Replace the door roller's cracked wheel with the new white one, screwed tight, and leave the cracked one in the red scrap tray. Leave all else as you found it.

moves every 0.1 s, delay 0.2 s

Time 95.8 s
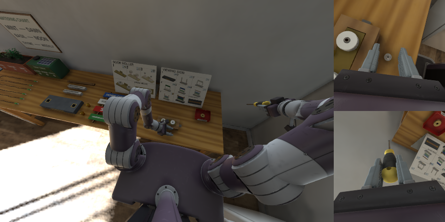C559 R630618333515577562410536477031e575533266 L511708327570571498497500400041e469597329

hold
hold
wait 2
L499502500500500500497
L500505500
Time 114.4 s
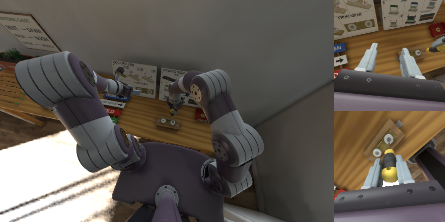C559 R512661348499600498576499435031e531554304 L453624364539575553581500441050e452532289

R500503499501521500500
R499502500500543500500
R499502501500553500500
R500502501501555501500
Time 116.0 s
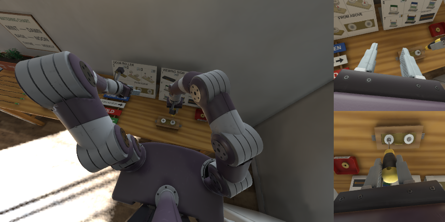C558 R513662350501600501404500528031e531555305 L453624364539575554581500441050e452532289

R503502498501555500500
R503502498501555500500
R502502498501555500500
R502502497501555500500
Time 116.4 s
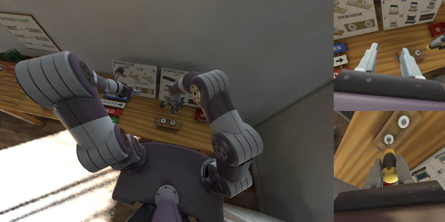C558 R513662350502600501455500589031e531555305 L453624364539575554581500441050e452532289

R501502497501555500500
R501502497501555500500
R500502497501556500500
R500502497501551500500
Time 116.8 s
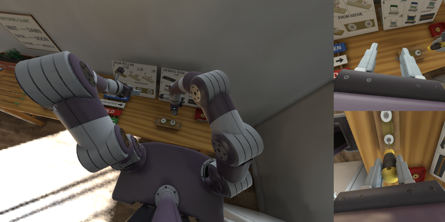C558 R514662349502600499535500594031e531555305 L453624364539575554581500441050e452532289

R501502498500532500500
R501502499
hold
hold
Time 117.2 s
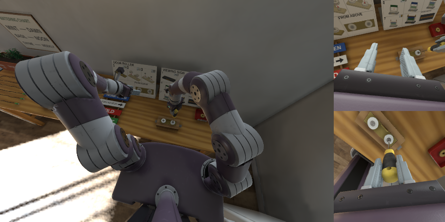C558 R513662348501600498575500566031e531555305 L453624364539575554581500441050e452532289

R501498498501497500500
R501495499500489500500
R502495500500472500500
R502497500500456500500
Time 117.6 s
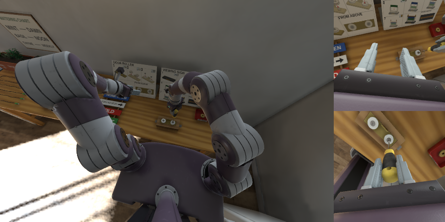C559 R513661348502600499570500572031e531554304 L453624364539575553581500441050e452532289

R501498500500449500500
R501499501499447501500
R501499501499447501500
R500499501500447500500
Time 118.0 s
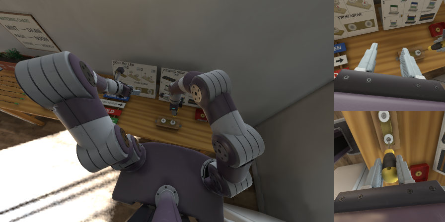C559 R514661349502600500503500600031e532554304 L453624364539575553581500441050e452532289

R499499500500447500500
R499499500500447500500
R499499500500447500500
R499499499499447500500
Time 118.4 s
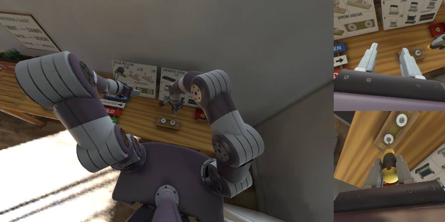C559 R513661350501600502430500571031e531554304 L453624364539575553581500441050e452532289

R499499499499447500500
R499499499500447500500
R499499499500447500500
R499499498500447500500
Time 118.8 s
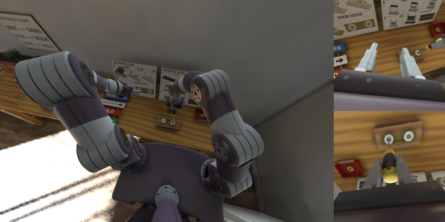C559 R512661350500600502400500498031e531554304 L453624364539575553581500441050e452532288

R499499497500447500500
R500498497500447500500
R500498497499446500500
R500499497499447500500
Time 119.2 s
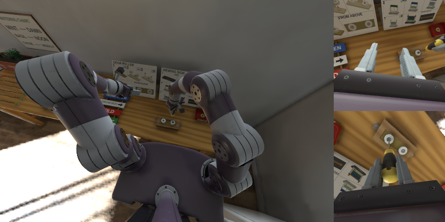C559 R512661349499600501432500426031e531554304 L453624364539575553581500441050e452532289

R500499497500447500500
R501499497500447501500
R502499497500447501500
R502499497500447500500
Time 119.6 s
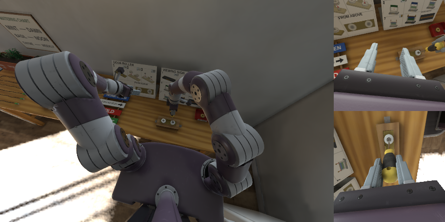C559 R512661348498600499507500400031e531554304 L453624364539575553581500441050e452532288

R502499497500447500500
R502500497500451500500
R501503498500469500500
R501505499500493500500
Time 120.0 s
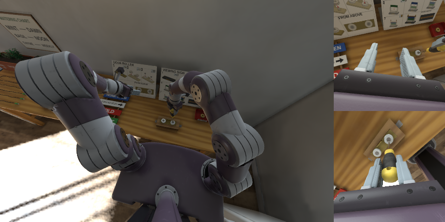C559 R512661348499600498576499435031e531554304 L453624364539575553581500441050e452532289

R500503499500522500500
R500503499501544500500
R500502500501552500500
R500502501500554501500
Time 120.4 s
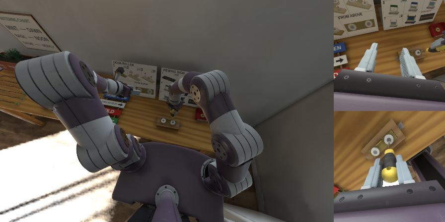C558 R512662348499600499558500419031e531555305 L453624364539575554581500441050e452532289

R501502501500555501500
R501502501501556500500
R501502501501555500500
R501502501501554500500
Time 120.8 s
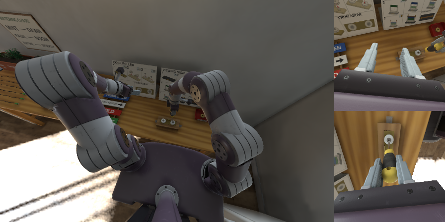C558 R512662349499600500479500402031e531555305 L453624364539575554581500441050e452532289

R502502501501555501500
R503502501501556501500
R503502500501555501500
R502502500501555500500
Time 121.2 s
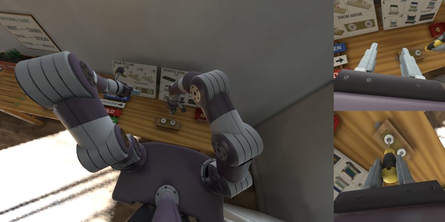C558 R512662350499600501414500448031e531555305 L453624364539575554581500441050e452532289

R502502500500555500500
R503502499500555500500
R503502498501555500500
R503502498501555500500
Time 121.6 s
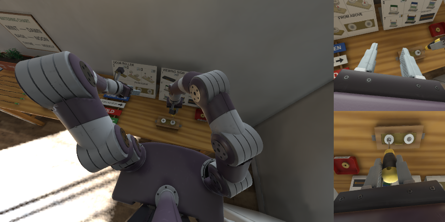C558 R513662350501600501404501528031e531555305 L453624364539575554581500441050e452532289

R503502498501555500500
R503502497501555500500
R502502497501555500500
R502502497501555500500
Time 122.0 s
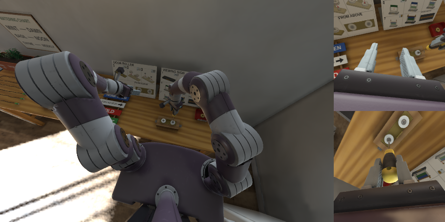C558 R514662350502600501456500590031e531555305 L453624364539575554581500441050e452532289

R501502497501555500500
R501502497501555500500
R501502497501555500500
R500502497501551500500
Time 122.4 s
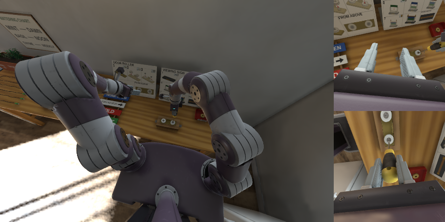C558 R514662349502600499536500593031e531555305 L453624364539575554581500441050e452532289

R500502498500532500500
R501502499500512500500
hold
hold
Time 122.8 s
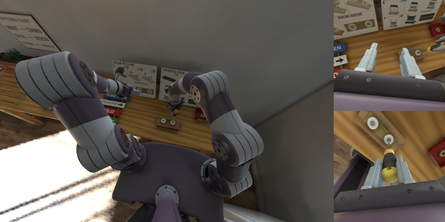C558 R513662348502600498575500566031e531555305 L453624364539575554581500441050e452532289

R501498498501496500500
R501495498500489500500
R502495500500472500500
R502497501500456500500
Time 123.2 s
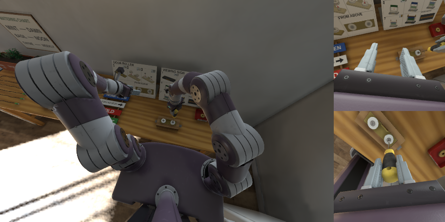C559 R513661348502600499570500572031e531554304 L453624364539575553581500441050e452532289

R501499500499449500500
R501499500499447501500
R501499501500447501500
R500499501500447500500
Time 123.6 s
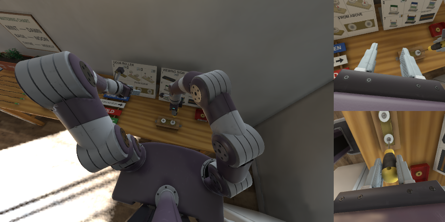C559 R514661349502600500503500600031e531554304 L453624364539575553581500441050e452532289

R499499500500447500500
R499499500499447500500
R500499500499447500500
R499499500500447500500
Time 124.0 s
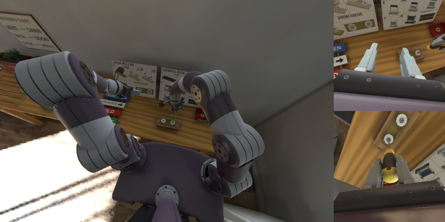C559 R513661350501600501430500571031e531554304 L453624364539575553581500441050e452532289

R499499499500447500500
R499499498500447500500
R499498498499447500500
R499498498499447500500
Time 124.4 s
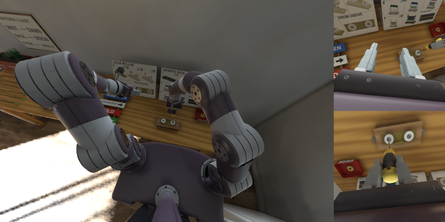C559 R513661350500600502400500498031e531554304 L453624364539575553581500441050e452532289

R499499498500447501500
R499499497500447501500
R500499497500447500500
R500499497500447500500
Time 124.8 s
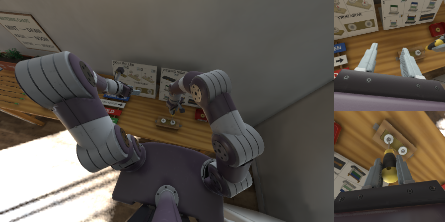C559 R512661349498600501432499426031e531554304 L453624364539575553581500441050e452532288

R500499497500446500500
R501499497500446500500
R502499497500447500500
R502499497500447500500
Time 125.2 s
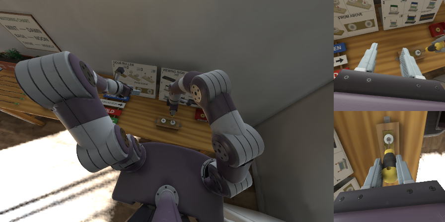C559 R512661348498600500507500400031e531554304 L453624364539575553581500441050e452532289

R502499497500447500500
R502499497500450500500
R501502498500470501500
R501505499500494501500
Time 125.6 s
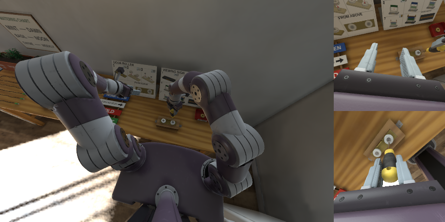C559 R512661348499600499576499435031e531554304 L453624364539575553581500441050e452532289

R501504500500521500500
R500503500500543500500
R499502500501553500500
R500502500501555500500
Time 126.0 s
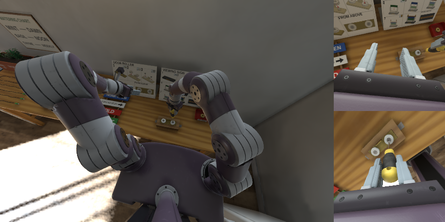C558 R512662348499600499558500419031e531555305 L453624364539575554581500441050e452532289

R500502501500555500500
R501502501500555501500
R501502500501555501500
R501502500501555500500
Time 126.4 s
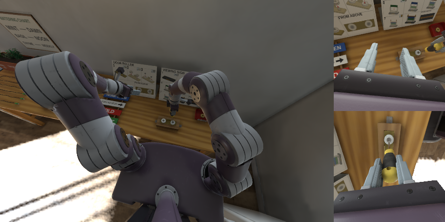C558 R512662349499600500480500402031e531555305 L453624364539575554581500441050e452532289

R502502501500555500500
R503502500500555501500
R503502500501555501500
R502502499501555500500
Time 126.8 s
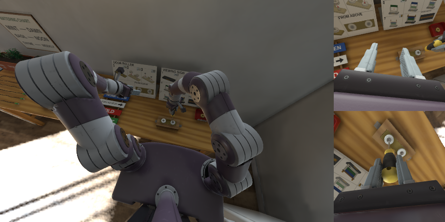C558 R512662350499600501414500448031e531555305 L453624364539575554581500441050e452532289

R502502499500555500500
R503502499500555501500
R503502498500555501500
R503502498501555500500
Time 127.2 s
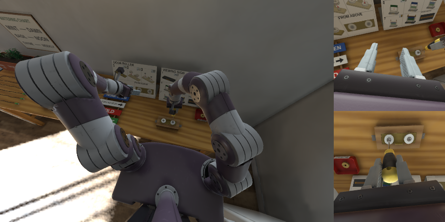C558 R513662350501600502404500528031e531555305 L453624364539575554581500441050e452532289

R502502497501555500500
R502502497501555500500
R502502497500555500500
R502502497500555501500
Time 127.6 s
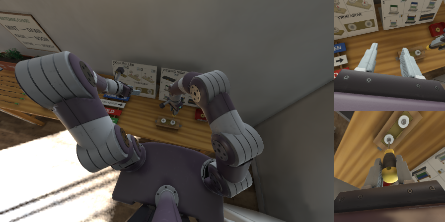C558 R514662349502600501455500589031e531555305 L453624364539575554581500441050e452532289

R501502497501555501500
R501502496501555500500
R500502497501555500500
R500502497500551500500
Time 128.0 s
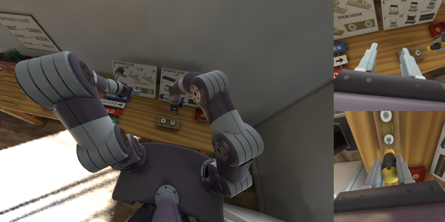C558 R514662349502600500535500594031e531555305 L453624364539575554581500441050e452532289

R500502498500532500500
R501502498500512500500
hold
hold
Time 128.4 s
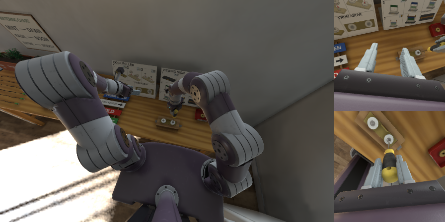C558 R513662348502600499575500566031e531555305 L453624364539575554581500441050e452532289

R501498499500496500500
R501495499500489500500
R501495500500472500500
R502497500500456501500
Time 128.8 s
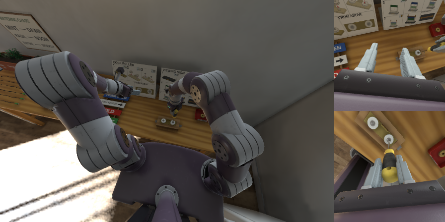C559 R514662348502600499570500572031e531555304 L453624364539575553581500441050e452532288

R501498500499448501500
R501499501499447500500
R500499501500447500500
R500499500500448500500
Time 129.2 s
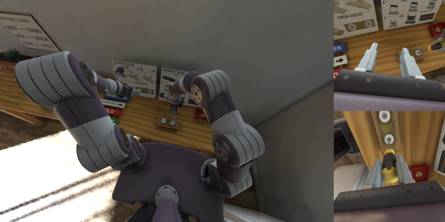C559 R514661349502600500503500600031e531554304 L453624364539575553581500441050e452532289

R500499500500447500500
R500499500500447500500
R500499500499447500500
R499499500499447500500
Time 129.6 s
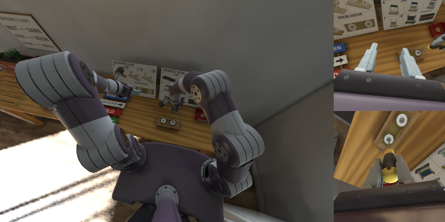C559 R513661349501600502430500571031e531554304 L453624364539575553581500441050e452532289

R499499499500447501500
R499499499500447501500
R499499498500447500500
R498499498500447500500
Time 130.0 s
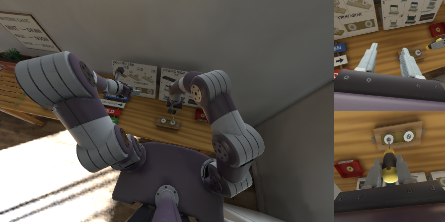C559 R513661350499600502400499498031e532554304 L453624364539575553581500441050e452532289

R499499498500447500500
R499499498500447500500
R500499497500447500500
R500499497500447500500
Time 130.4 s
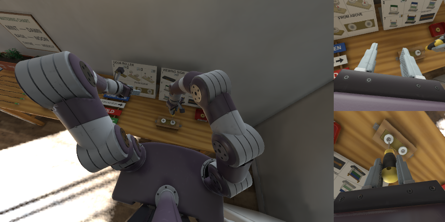C559 R512661349498600501433500426031e531554304 L453624364539575553581500441050e452532289

R501499496500447500500
R501498496500447500500
R501498497500447500500
R501499497500447500500
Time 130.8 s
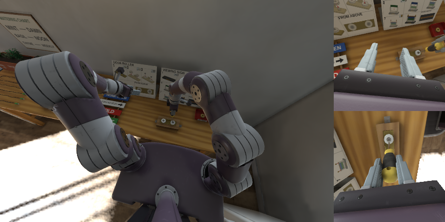C559 R512661348498600500507500400031e531554304 L453624364539575553581500441050e452532289

R502499497500447500500
R503500497500451500500
R502503498500469500500
R501505499500493500500
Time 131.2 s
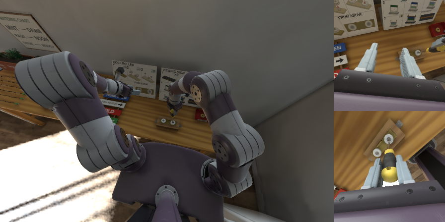C559 R512661348499600499576500435031e531554304 L453624364539575553581500441050e452532289

R500503500500521500500
R500503500500543500500
R500502500501553500500
R500502500501555500500
